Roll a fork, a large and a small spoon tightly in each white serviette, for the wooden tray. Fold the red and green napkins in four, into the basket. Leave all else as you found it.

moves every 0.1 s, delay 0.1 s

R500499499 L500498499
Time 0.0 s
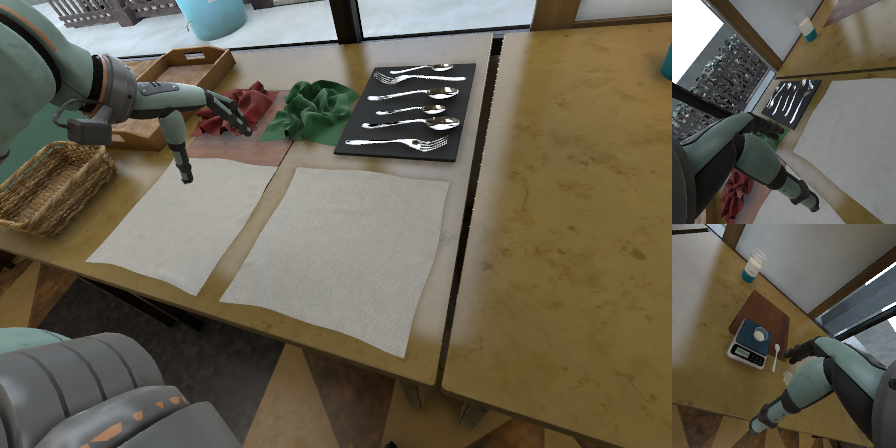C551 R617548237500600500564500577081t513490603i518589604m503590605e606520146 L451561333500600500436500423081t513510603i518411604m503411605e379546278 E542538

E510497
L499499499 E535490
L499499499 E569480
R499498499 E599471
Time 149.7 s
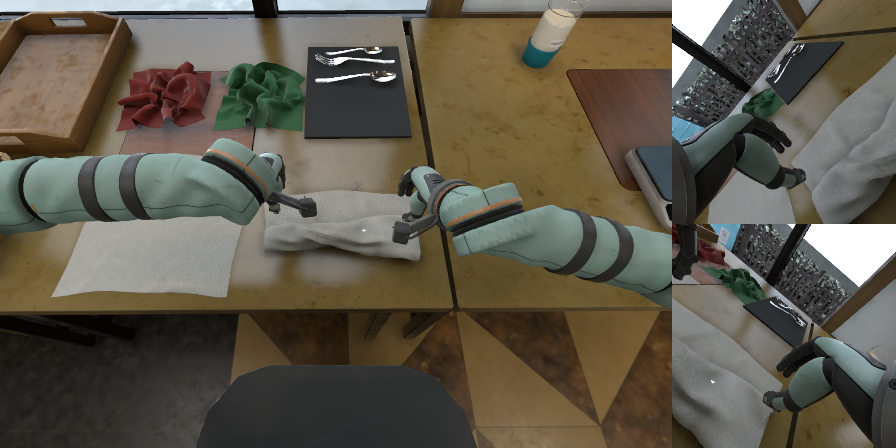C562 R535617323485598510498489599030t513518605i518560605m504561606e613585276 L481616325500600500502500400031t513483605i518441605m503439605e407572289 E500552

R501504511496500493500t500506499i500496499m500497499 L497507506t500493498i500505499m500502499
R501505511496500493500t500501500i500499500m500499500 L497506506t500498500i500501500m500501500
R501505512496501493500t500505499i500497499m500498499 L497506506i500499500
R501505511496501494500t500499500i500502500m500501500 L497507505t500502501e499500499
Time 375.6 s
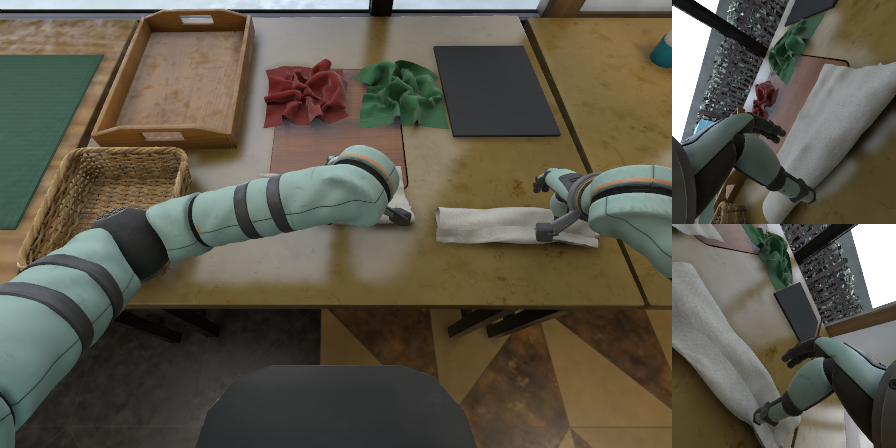C562 R595620322526597500499500600070t512498605i518581605m504581606e632583242 L503620327474597500501500400076t512505605i518416606m503417605e441588293 E500552

L499498499e496476515
Le499491505
hold
hold
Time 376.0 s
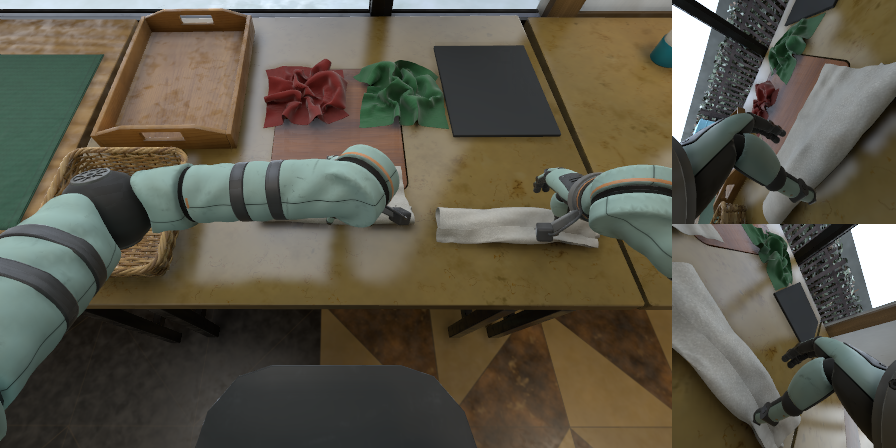C562 R595620322526597500499500600070t512498605i518581605m504581606e632583242 L503620327474597500501500400076t512505605i518416606m503417605e440582297 E500552

R496499504507500503500
R492499510513499506500
R491499511515499506500
R491500511516499506500
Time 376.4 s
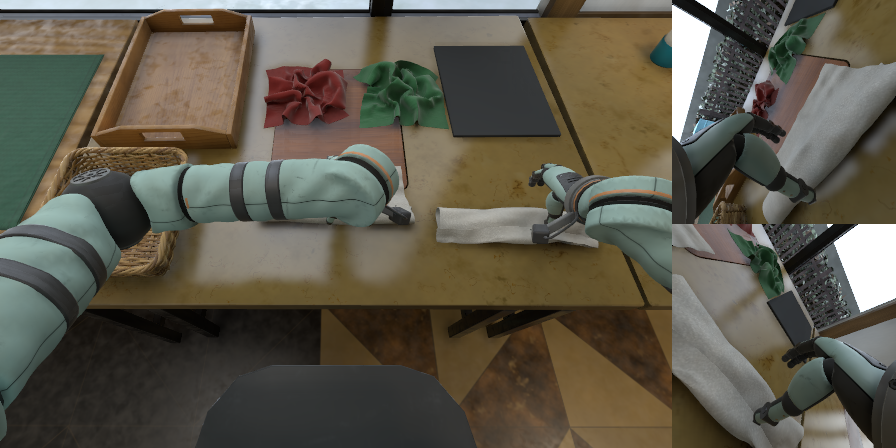C562 R592621326519597515499485599070t512498605i518581605m504581606e630587238 L503620327474597500501500400076t512505605i518416606m503417605e440582297 E500552

R491500511516499507500
R491500510514498506500
R494503505509499504500
R497505500
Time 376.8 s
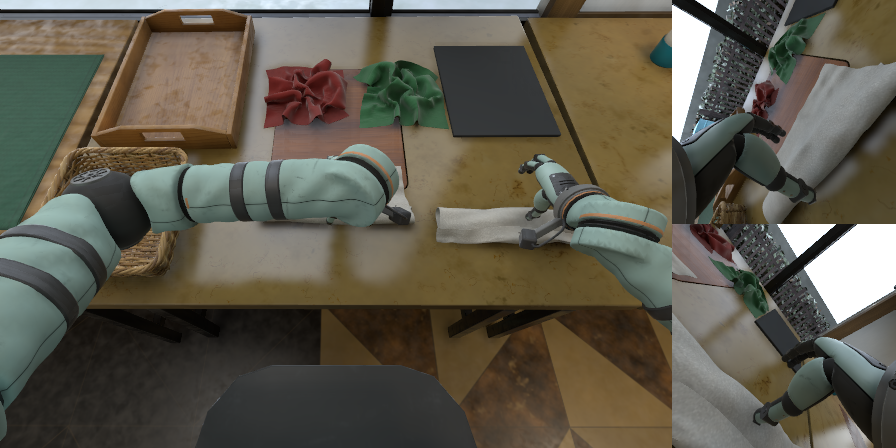C562 R589622331510594533499466594070t512498605i518581605m504581606e627593233 L503620327474597500501500400076t512505605i518416606m503417605e440582297 E500552

R499506498501500500500
R499506498
R499505496
R499503493
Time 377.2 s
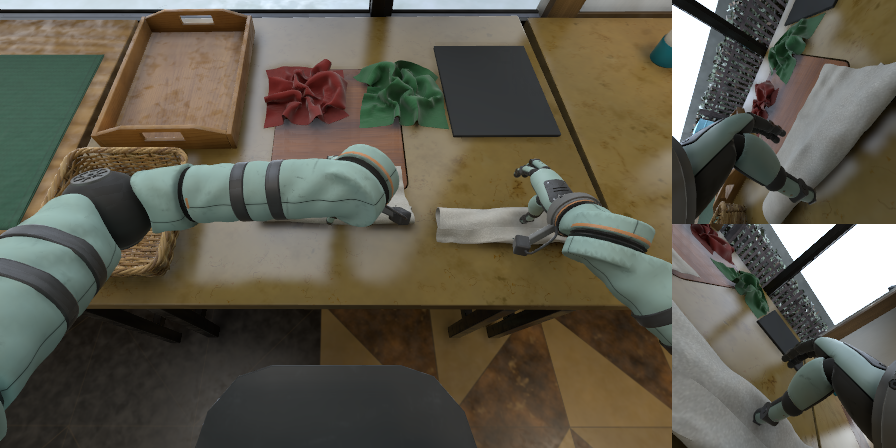C562 R589625330510593534499466594070t512498605i518581605m504581606e625595231 L503620327474597500501500400076t512505605i518416606m503417605e440582297 E500552

R500503492
R500503493
R499502493
R499502492
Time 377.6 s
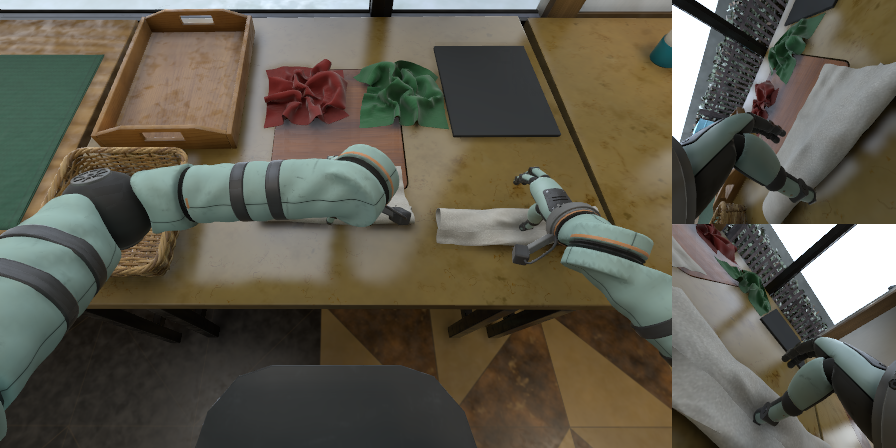C562 R589627327510593534499466594070t512498605i518581605m504581606e625595228 L503620327474597500501500400076t512505605i518416606m503417605e440582297 E500552

R499502492
R499502492
R499501491
R499500489
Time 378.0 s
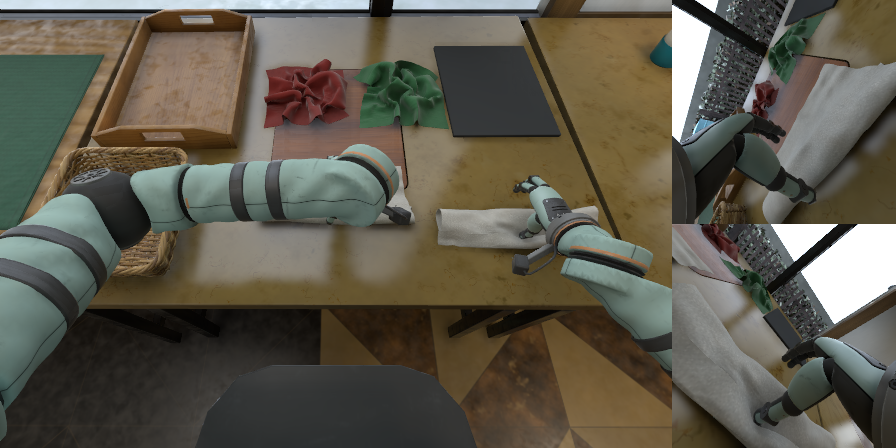C562 R589628324510593534499466594070t512498605i518581605m504581606e625595224 L503620327474597500501500400076t512505605i518416606m503417605e440582297 E500552

R500500488
R499500488
R499499488
R499499488
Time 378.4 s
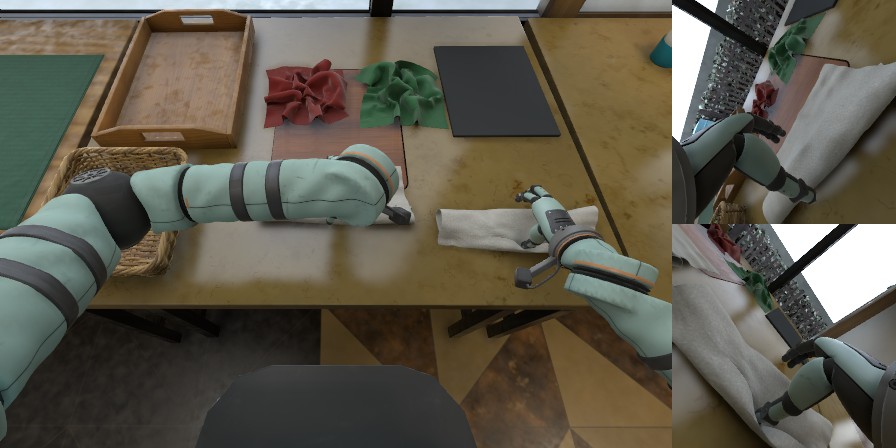C562 R589629319510593534499466594070t512499605i518581605m504581606e625594219 L503620327474597500501500400076t512505605i518416606m503417605e440582297 E500552

R499498489
R500498489
R500498489
R499498489
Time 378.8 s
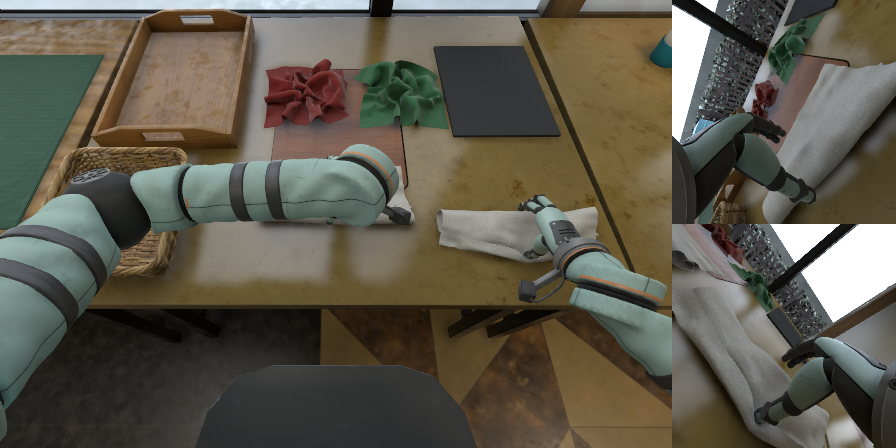C562 R589629315510593534499466594070t512498605i518581605m504581606e625593215 L503620327474597500501500400076t512505605i518416606m503417605e440582297 E500552

R499494492
R499490495e505494501
R499488497
R499489498
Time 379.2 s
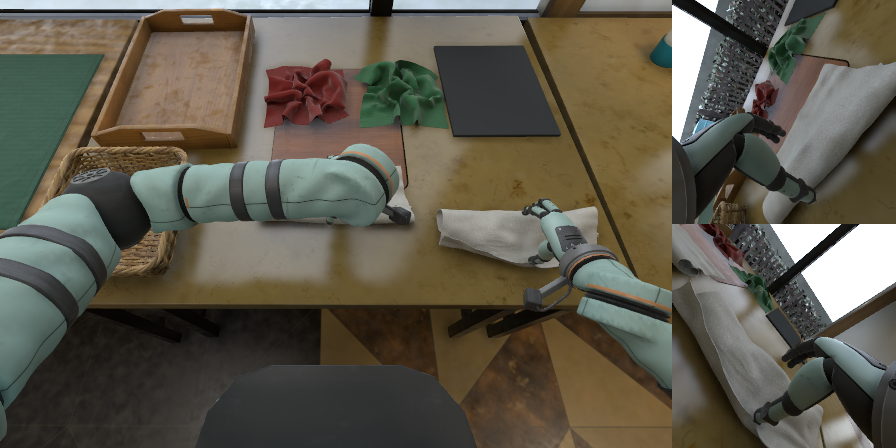C562 R589626312510593534499466594070t512498605i518581605m504581606e627591213 L503620327474597500501500400076t512505605i518416606m503417605e440582297 E500552

R499493498
hold
R499498499
hold
hold
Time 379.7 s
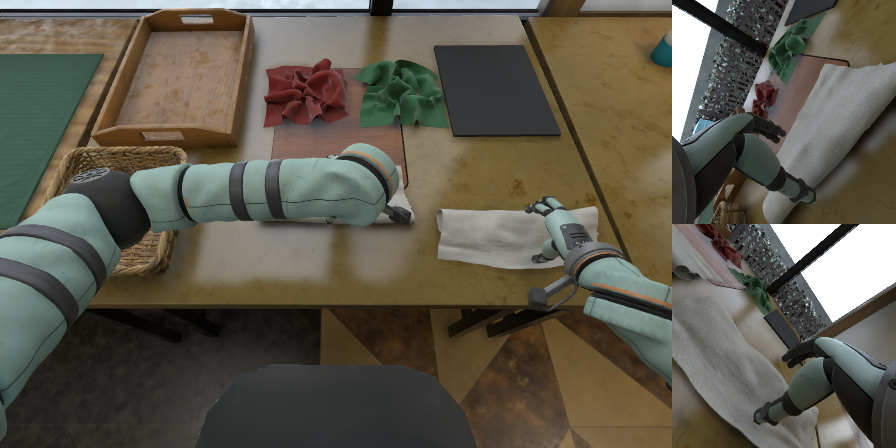C562 R589624312510593534499466594070t512498605i518581605m504581606e627590213 L503620327474597500501500400076t512505605i518416606m503417605e440582297 E500552

hold
R503497505494501498500 L499500499
R507496512488501495500 L499502499
R509496515486501494500 L499503500500499500500
R508496514487501494500 L499503501
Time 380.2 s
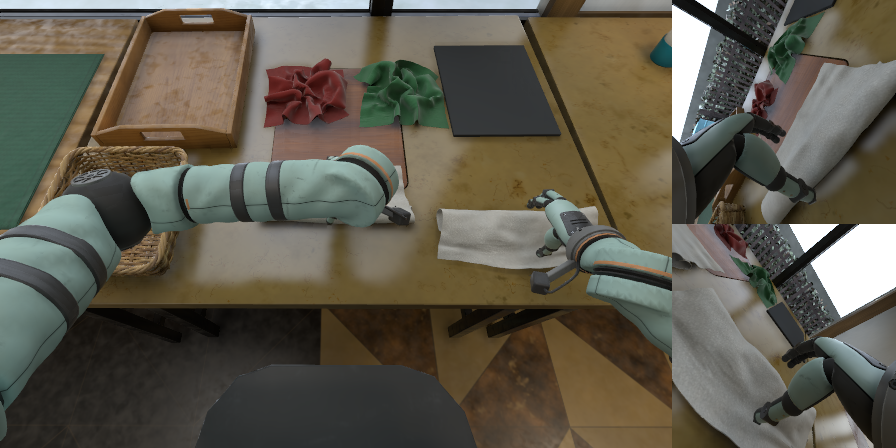C562 R592624316516597521499479598070t512498605i518581605m504581606e630588224 L503621327474597499501500400076t512505605i518416606m503417605e440582297 E500552

R506499511489501495500 L499504500
R504503508490501495500 L499506498
R503504507491500495500 L499507498
R503505507492500496500 L499507499
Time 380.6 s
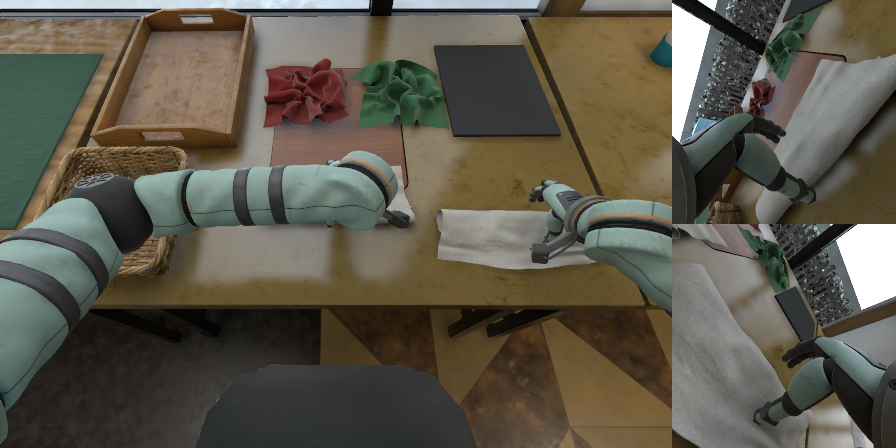C562 R595625320524597505499495600070t512498605i518581605m504581606e631587236 L503624327474597499502500400076t512505605i518416606m503417605e440584296 E500552

R501506505495500498500 L499507499
R500507501498500499500 L499507499
R499508499 L499507499
R499508499 L499507499
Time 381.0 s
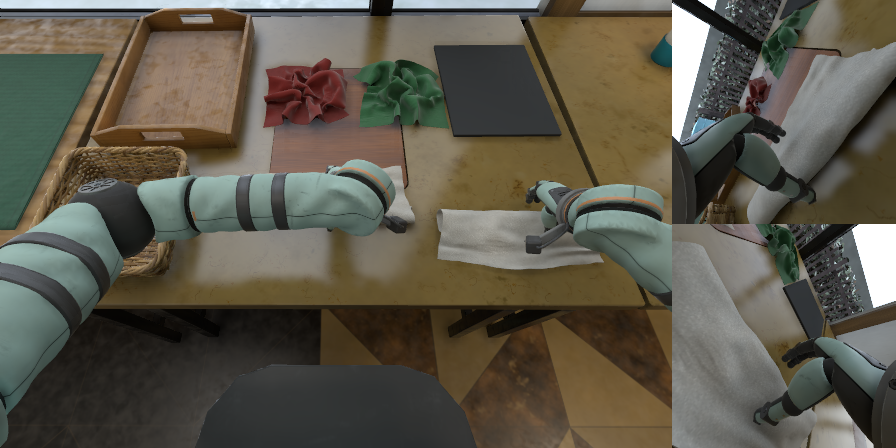C562 R595629321526597500499500600070t512498605i518581605m504581606e629588238 L503628327474597499502500400076t512505605i518416606m503417605e440585295 E500552

R499505499 L499505499
R499503499 L499503499
R499502499 L499502499
R499502499 L499502499
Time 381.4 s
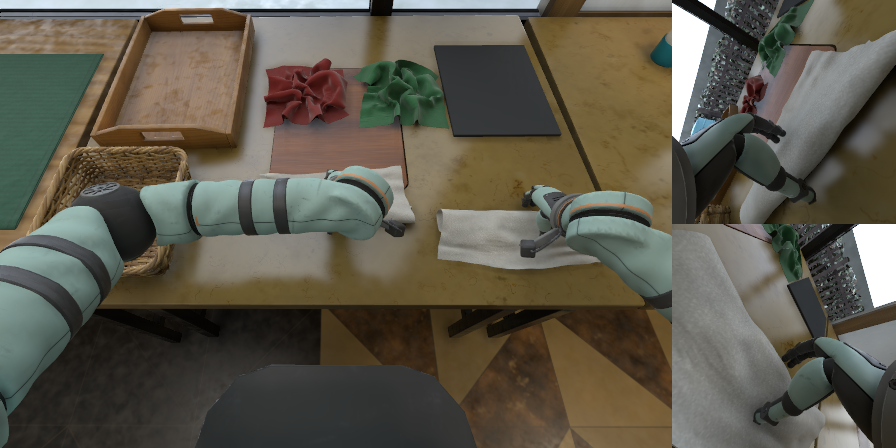C562 R595632321526597500499500600070t512498605i518581605m504581606e629589238 L503631327474597499502500400076t512505605i518416606m503417605e440586294 E500552

hold
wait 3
Ri500499501
hold
hold
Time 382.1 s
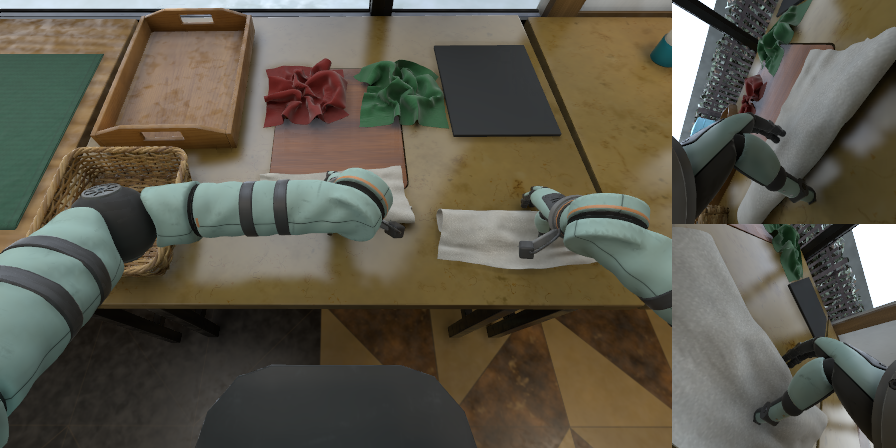C562 R595632321526597501499500600070t512498605i517581606m504581606e629589238 L503631327474597499502500400076t512505605i518416606m503417605e440586294 E500552

L499499500
hold
Ri501499500
Rt500501500m500498500 Lt500498500i500501500m501503500
Rt500504500i500497500m500496500 Lt500495500i500504500m501505500
Ri500496500m500496500 Lm500505500
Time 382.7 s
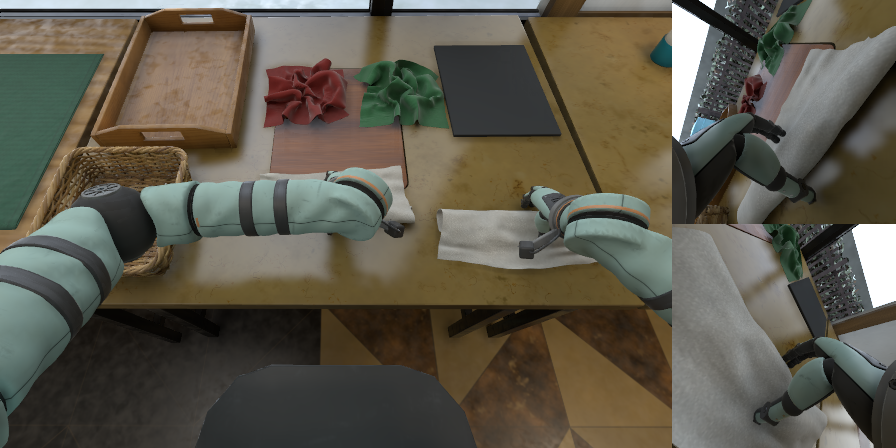C562 R595632321526597501499500600069t512499605i518581606m504580606e629589238 L503631327474597499502500400073t513504605i518417606m503418605e440586294 E500552

Rt500503500m500495500 Lt500496500i500503500m500505500
Rt500503500i500495500m500495500 Lt500496500i500503500m500505500
Rt500503500i500495500m500495500 Lt500496500m500505500
Rt500503500i500495500m500495500 Lt500496500i500503500m500505500
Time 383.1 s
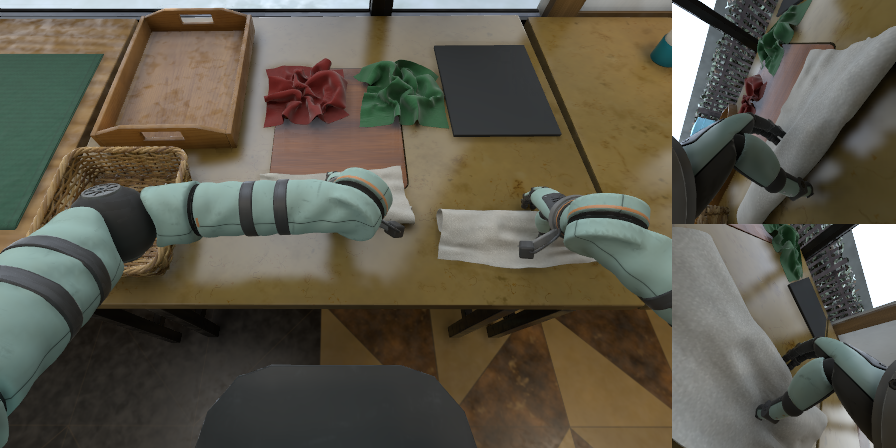C562 R595632321526597501499500600061t513503605i517578605m504574606e629589238 L503631327474597499502500400063t513498605i518422606m504425605e440586294 E500552

R499500499t500503500i500495500m500495500 Lt500496500i500503500m500505500
Rt500503500i500494500m500495500 Lt500496500m500505500
Rt500503500m500495500 Lt500496500i500503500m500505500
Rt500503500i501494501m500495500 Lt500496500m500505500
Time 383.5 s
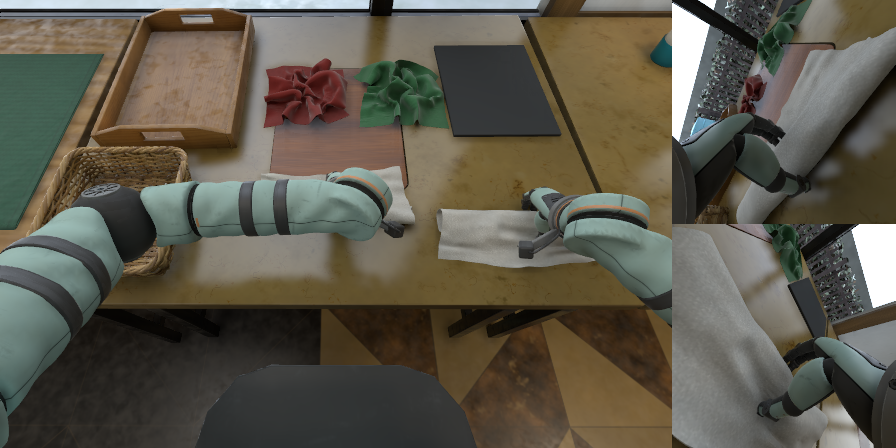C562 R595632321526597501499499600054t512506605i517576605m504568606e629590238 L503631327474597499502500400054t513494605i518425606m504431605e440586294 E500552

Rt500503500i501493501m500494500 Lt500496500i500503500m500505500
Rt500504500m500494500 Lt500496500m500505500
Ri501495500m500494500 Lt500496500i500502500m500505500
Rt500504500m500494500 Lt500496500i500503500m500505500
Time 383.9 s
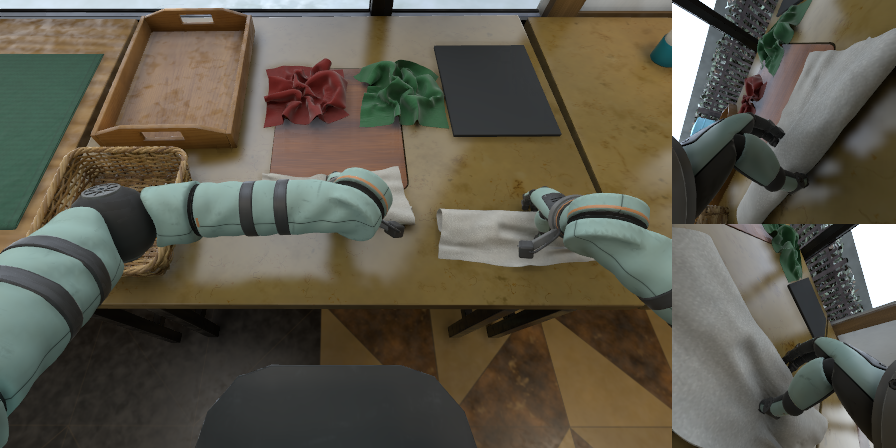C562 R595632321526597501499499600046t512509605i517574606m504562606e629590238 L503631327474597499502500400045t513489605i518428606m504437605e440586294 E500552

Rt500504500m500494500 Lt500496500m500505500
Rt500504500i501495500m500494499 Lt500496500i500503500m500505500
Rt500504500m500493499 Lt500496500i500503500m500506500
Rt500504500m500494499 Lt500496500i500504500m500506500
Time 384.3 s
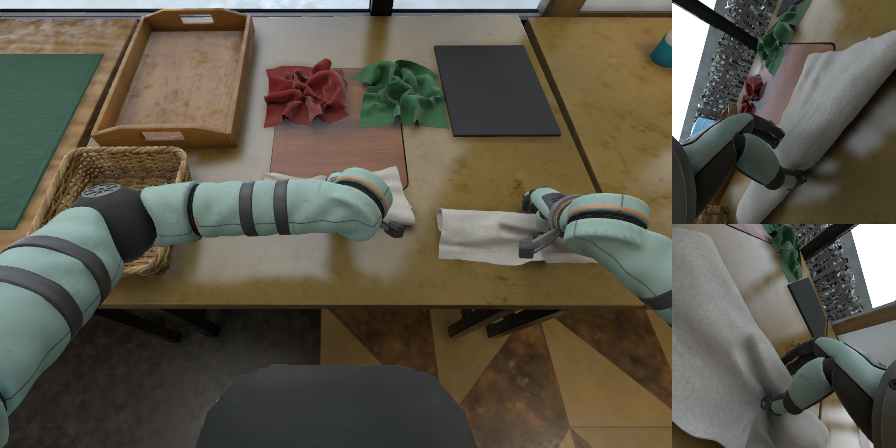C562 R595632321526597501499499600039t512513605i517574605m504555606e629590238 L503631327474597499502500400036t513485605i518431606m504442606e440586294 E500552

Rt501505500i500495500m500495500 Lt500495500i500505500m500506500
Rt501505500m500495500 Lt500495500i500506500m500506500
Rt500505500i500494500m500495500 Lt500495500i500506500m500506500
Rt500506500m500494500 Lt500495499i500507499m500506499
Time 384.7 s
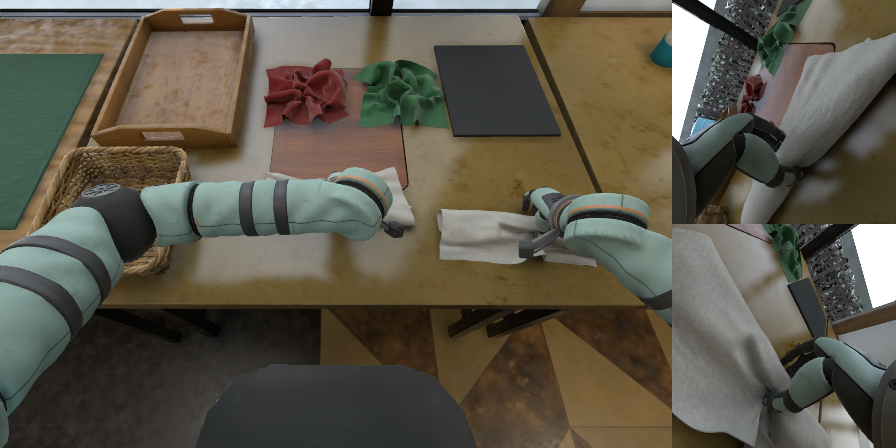C562 R595632321526597501499499600032t512517605i517572605m504549606e629590238 L503631327474597499502500400025t512480605i518437606m504449606e440586294 E500552

Rt500506499m500494499 Lt500494499i500507499m500507499
Rt501507499i501495500m500494499 Lt500495500i500506500m500506499
Rm500494499 Li500504500m500506499
Ri501495500m500499500 Lt501500500i500505500m500502499
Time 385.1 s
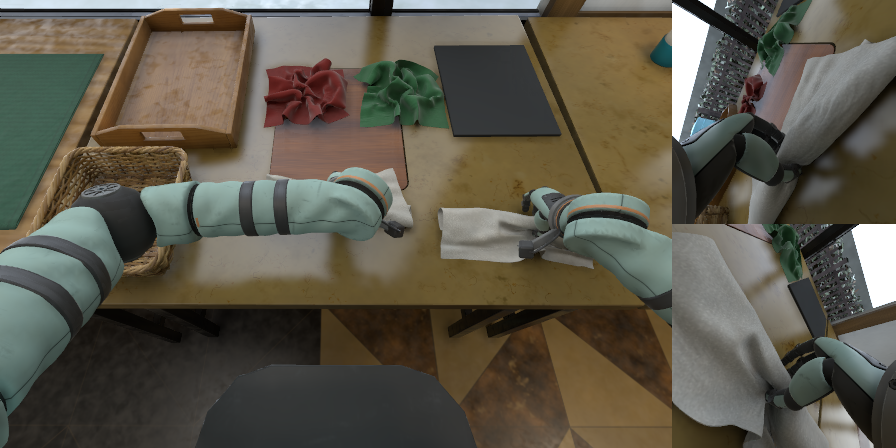C562 R595632321526597501499499600023t512522604i517571605m504544606e629590238 L503631327474597499501500400017t512478605i518444605m504453606e440586294 E500552

Rt500504500 Li500506500
hold
Rt500504500i500499500 Li500505500
Rt500504500 Li500506500
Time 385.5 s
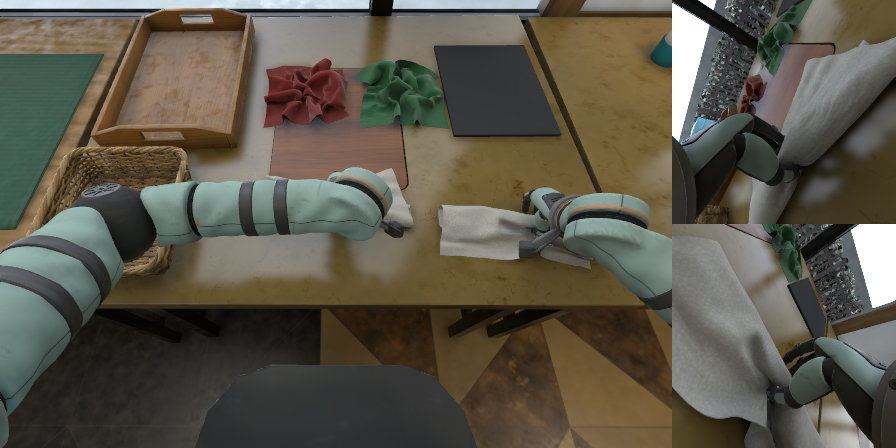C562 R595632321526597501499499600020t513525605i517571605m504544606e629590238 L503631327474597499501500400015t512479605i518450606m503454606e440586294 E500552

Rt500505500 Li500506500
Rt500505500 Li500507499
Rt500506500 Li500508498
Rt500506499 Li500508498
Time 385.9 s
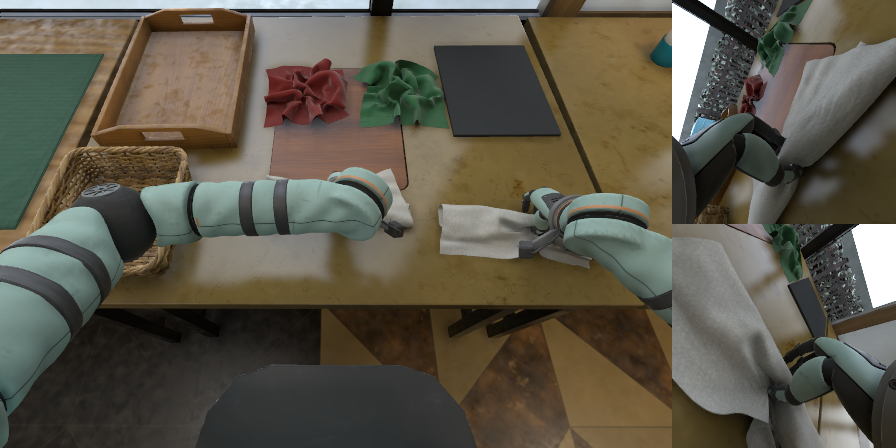C562 R595632321526597501499500600018t512528605i517572605m504545606e629590238 L503631327474597499502500400014t513480605i518453606m503455605e440586294 E500552

Rt501507499 Lt500496500i500505499
Rt501507499 Lt501490498i499506498m500502499
Lt501485497i498509497m500504499
Rt500505500 Lt502482495i498512495m500505498
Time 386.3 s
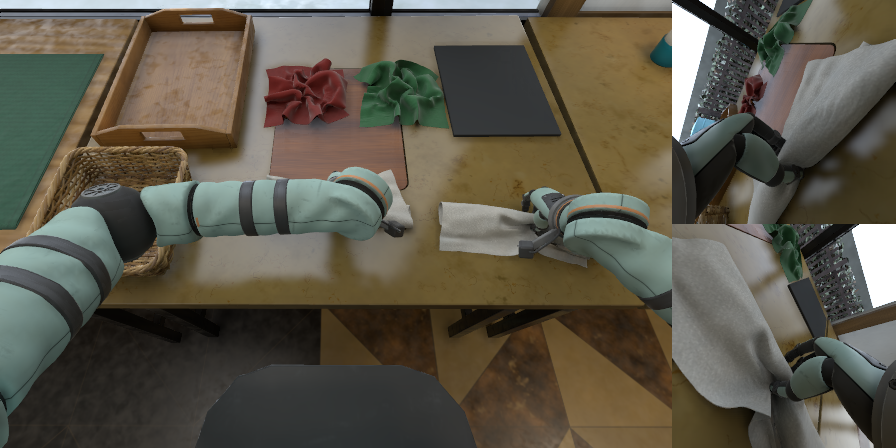C562 R595632321526597501499500600013t512533605i517571605m504545606e629590238 L503631327474597499502500400013t512480605i518455606m503455605e440586294 E500552

Rt500505500
Rt500506500 Lt502483496
Rt501506498i500498500m500496498 Lt501489498i500506498
Rt501509497i500493500m500492497 Lt501493498i500504498m500502499
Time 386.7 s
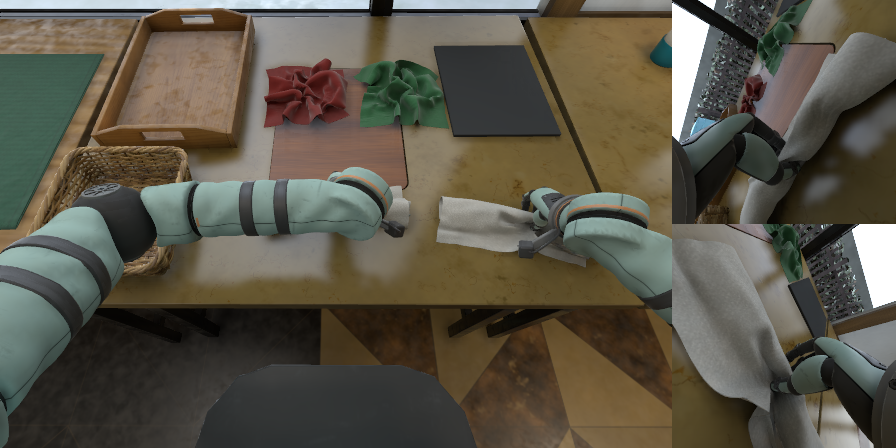C562 R595632321526597501499500600011t512535606i517571605m503546607e629590238 L503631327474597499502500400002t512474604i517460605m503458605e441586295 E500552

Rt502515495i500490500m500491497 Lt501492498
R500500499t502515494i500489499m501490496 Lt501491498i500506498m500503499
Rm501491496
Rt499510496
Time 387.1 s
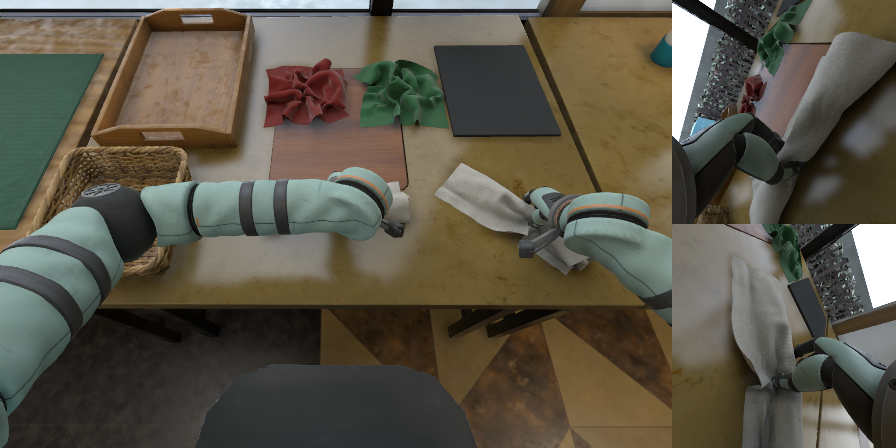C562 R595632321526597501499499600000t516542603i517565605m503544607e629589238 L503631327474597499502500400003t512474604i518461605m503458605e440586294 E500552

Lt501490498m501504499
Li499506498
Lt501489497
Lm500505498
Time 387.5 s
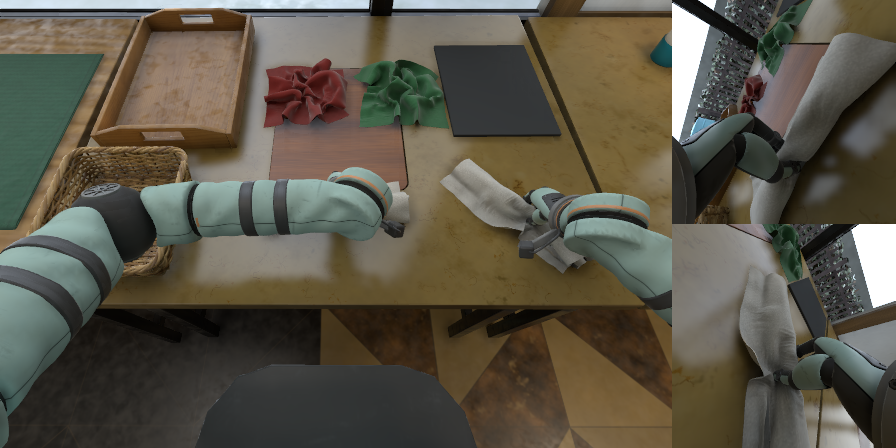C562 R595632321526597501499500600000t517545603i517563604m503543606e629589238 L503631327474597499501500400002t512474605i519461605m504458606e440586294 E500552

hold
hold
hold
hold
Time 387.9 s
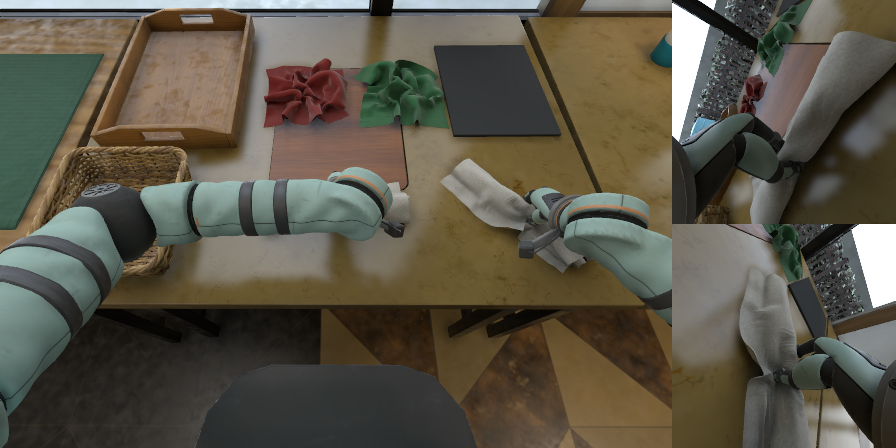C562 R595632321526597501499500600000t517546602i517563604m503543606e629590238 L503631327474597499502500400002t512474605i519461604m503458606e440586294 E500552

hold
hold
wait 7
R499499499
R499498499
